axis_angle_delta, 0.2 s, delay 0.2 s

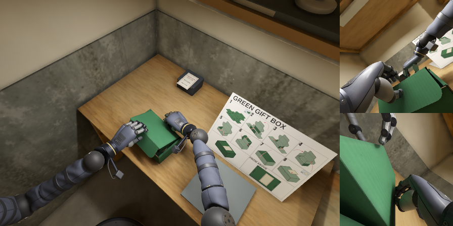R 684 -37 919, 28 36 -89, 35 83 44, 0, tips 15 43 121, 20 56 124, 4 59 125, -13 60 122, -28 62 109. L 548 30 995, 68 -24 -69, -65 24 -72, 29, tips 14 -25 124, 21 -69 126, 4 -68 126, -13 -69 122, -27 -71 109. Base. Camera 242 -206 1714, 53 20 -83, 40 -92 3

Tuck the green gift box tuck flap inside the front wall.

right position: -0.3 0.3 -0.3; rotation: -0.37 0.50 0.78 0.4; thumb: 0.1 0.1 0.0; index: 0.1 -0.1 0.0; middle: 0.0 -0.1 0.0; ring: 0.0 0.0 0.0; little: 0.0 0.0 0.0
left position: 1.3 -0.3 0.1; rotation: 0.34 0.94 -0.04 13.6; gripper: 2.8; thumb: 0.1 -0.1 0.0; index: 0.0 0.0 0.0; middle: 0.0 -0.1 0.0; ring: 0.0 0.1 0.0; little: -0.1 -0.1 0.0
base: 0.0 0.0 0.0
